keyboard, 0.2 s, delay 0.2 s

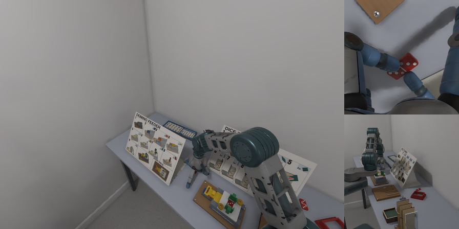R 145 753 448, 0 100 0, -86 0 52, 16, tips 0 -17 127, 110 0 150, 0 18 127, -110 0 149. Base. Camera 772, 0 58 81, 100 0 0

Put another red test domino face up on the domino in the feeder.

> r15 s3 x15 index -3 0 2 ring -2 0 -2
